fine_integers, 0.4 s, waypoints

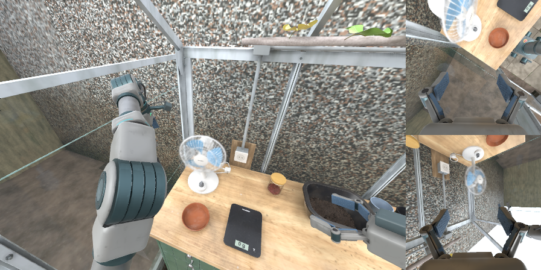R 349 -219 467, 64 64 -43, -70 71 0, 96. L 522 320 488, 26 -12 -96, -91 -37 -20, 96. Base. Head 13 33. Camera 82 27 821, 81 18 -55, 22 -97 0
34939,-21893,46719,-7753,18924,4929,9599,52158,31974,48786,-25258,17292,-4505,9600,0,0,0,2243,5804

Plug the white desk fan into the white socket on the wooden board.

35030,-21837,46665,-7763,18919,4936,9598,52276,32056,48718,-25260,17296,-4489,9599,-1331,-11392,1912,2242,5804
